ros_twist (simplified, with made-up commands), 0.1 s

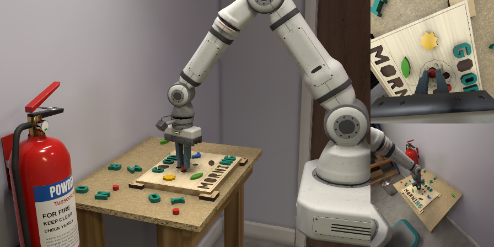R 527 2 46, 0 0 -100, 93 -36 0, 16. Base. Camera 92 1282 579, 30 -91 -29, -95 -31 -3

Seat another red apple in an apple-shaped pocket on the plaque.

twist: {linear: {x: 0.000, y: 0.000, z: -0.024}, angular: {x: 0.00, y: 0.00, z: 0.00}}
gripper: {position: 0.000}
cmd_vel: {linear: {x: 0.000, y: 0.000}, angular: {z: 0.00}}
